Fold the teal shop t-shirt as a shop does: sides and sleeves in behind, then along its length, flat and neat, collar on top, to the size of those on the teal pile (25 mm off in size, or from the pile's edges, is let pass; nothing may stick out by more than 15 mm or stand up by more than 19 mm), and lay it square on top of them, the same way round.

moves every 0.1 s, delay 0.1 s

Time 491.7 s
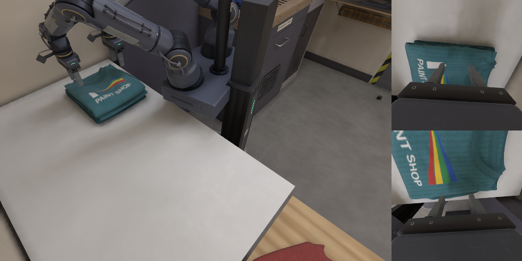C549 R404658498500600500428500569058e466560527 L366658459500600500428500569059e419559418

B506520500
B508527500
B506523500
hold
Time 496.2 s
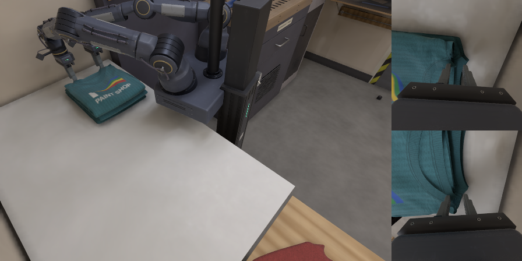C549 R371676518510599491428514568031e442604527 L344676490510599490428514568029e393589448

hold
hold
R503499500
hold
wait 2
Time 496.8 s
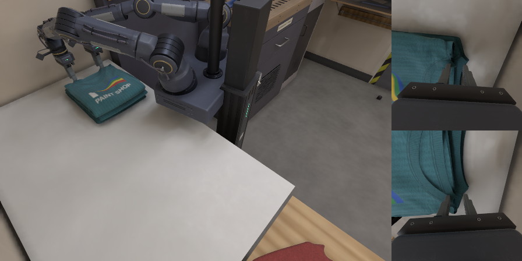C549 R371676518510599491428514568031e443604527 L344676490510599490428514568029e393589448

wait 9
R504499500502500502500 L503499498502500502500
R507499499503500503500 L504500495504500504500
R508499498504500504500 L505500494504500505500
R507501498503500504500 L505501496504500505500
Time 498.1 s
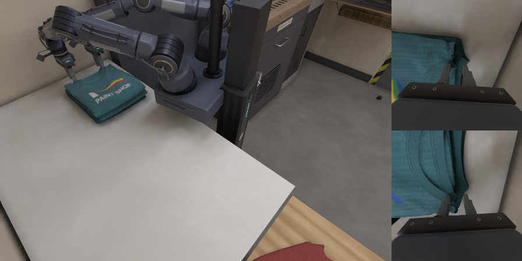C549 R372677518507600494428509569031e443598529 L345677489507600494428509569029e393587444

R505503499502500503500 L503502498503500503500
R503504500502500502500 L502503499502500502500
R502505500 L502504500
R502504500 L502504500
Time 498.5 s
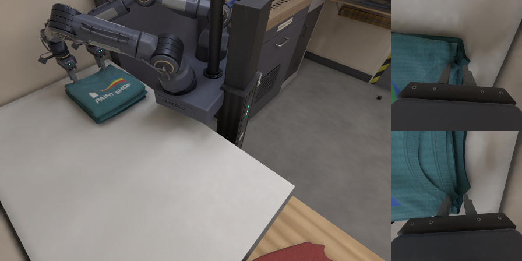C549 R373678517503600497428504569031e445592529 L346678488502600498428503569029e394584440

R502503500 L502503500
hold
hold
hold
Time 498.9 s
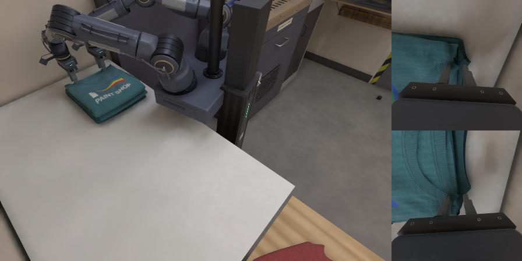C549 R373679517503600497428504569031e444592529 L346679488502600498428503569029e394584440

hold
hold
R501500500
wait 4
R501500500500500501500
L501500500
hold
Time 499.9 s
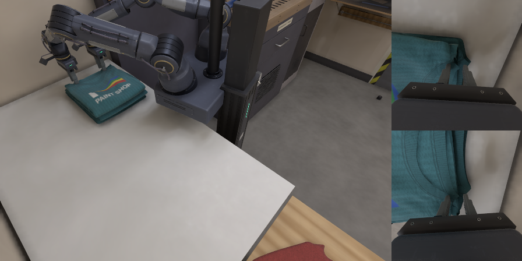C549 R373679517503600497427504569031e444592529 L346679488502600498428503569029e394584440

R501500500500500501500
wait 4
R501499500
hold
hold
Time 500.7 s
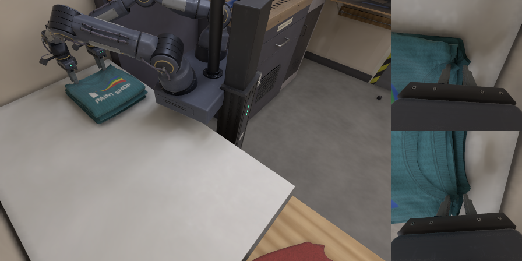C549 R373679517502600497427503569031e444592529 L346680488502600498428503569029e393584440

R502500500
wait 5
R501500501 L501499501
R500500502 L500499502
R500500502 L500500503
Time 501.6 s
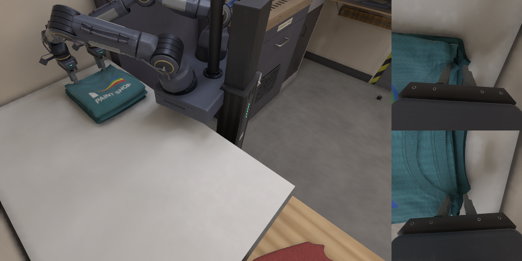C549 R373679517502600497427503569031e445592529 L346679488502600498428503569029e393584440

R500500502 L500500503
R500499503 L499499503
R500499503 L499499503
R499500503
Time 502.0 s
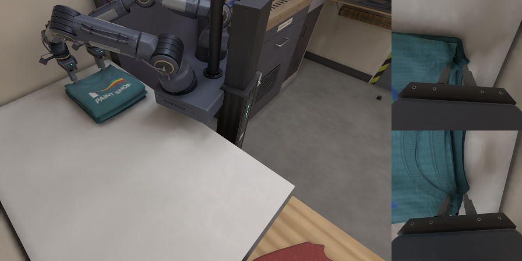C549 R372679518502600497427503569031e444593529 L345679489502600498428503569029e393585441

R499500503 L500500502
L500500502
R500499502 L500499503
L500499502
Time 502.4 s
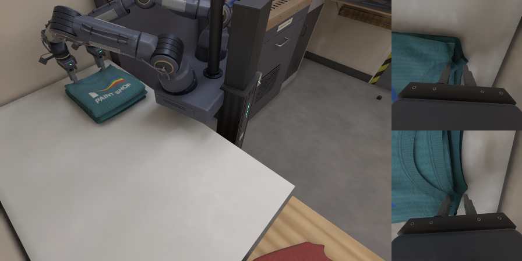C549 R372679519502600497427503569031e444594529 L345680490503600498428503569029e393586442

hold
hold
R501499501
R501499502 L500499501
R501500502 L500499502
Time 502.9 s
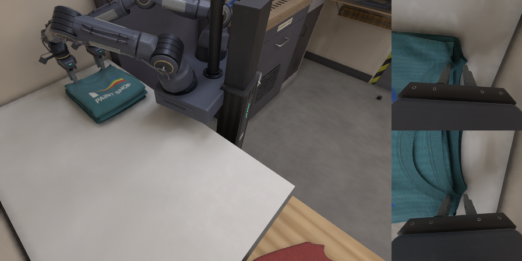C549 R371679519502600497427503569031e444594529 L344680490503600498428503569029e393586442

R500500502 L500500503
R500500503 L500500503
R499500503 L499500502
R499500503 L499499502
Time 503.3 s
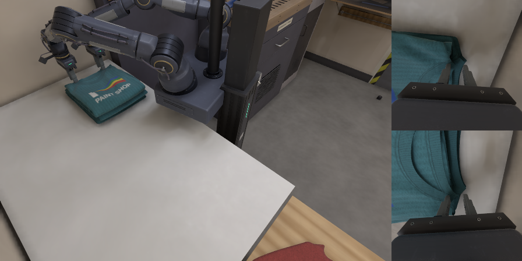C549 R371680520502600497427503569031e444595529 L344680491502600498428503569029e393587443

R500500502 L499499503
R500499502 L500500503
R500499503 L500500503
R500500503
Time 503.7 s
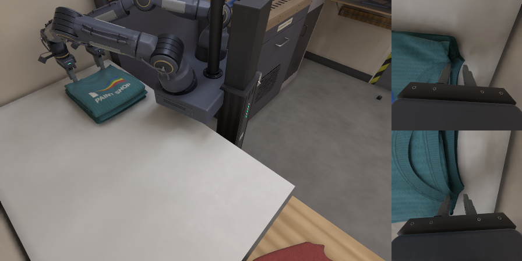C549 R370680521502600497427503569031e444597529 L343680492503600498428503569029e393588444

R500500502 L500499502
R500499502 L499499502
hold
R501500501
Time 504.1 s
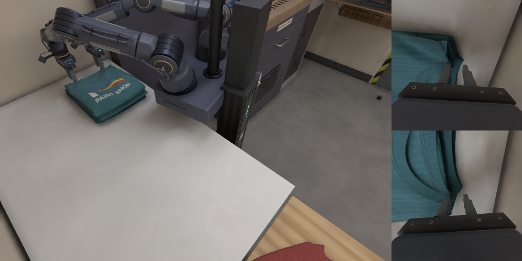C549 R369680522502600497427503569031e443598529 L342680493502600498428503569029e393588445

hold
hold
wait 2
R502501500
R502502500
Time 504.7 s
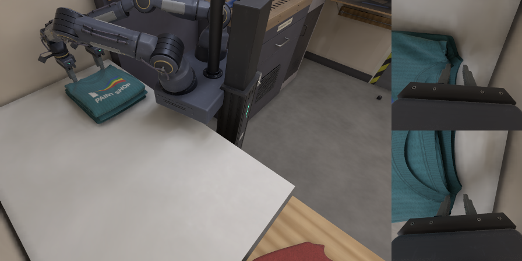C549 R369680522502600497427503569031e443598529 L342680493502600498428503569029e393588445

R502502500
R502502500
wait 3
R501502500
hold
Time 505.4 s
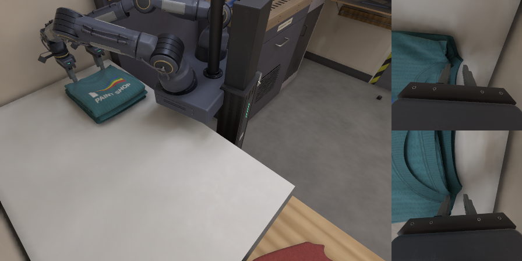C549 R369681522502600497427503569031e443599529 L342680493502600498428503569029e393588445

R502502500
hold
hold
L501496501500500500497
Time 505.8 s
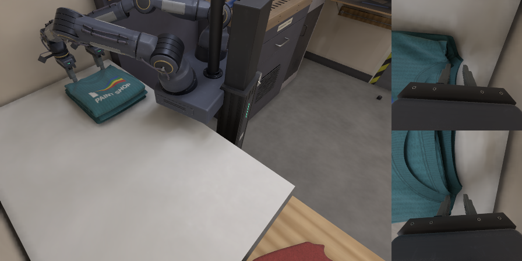C549 R369681522502600497427504569031e443599529 L342680493502600498428503569029e393588445

L501492501
L501489500
L502488499
L503490499
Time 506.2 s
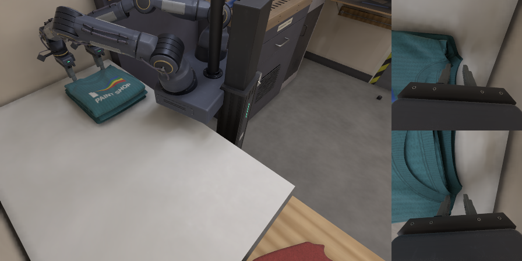C549 R369681522502600497427504569031e443599529 L342677493502600498428503569029e393587445

L503491497
L504492490
L505493483501500501497
L507495478
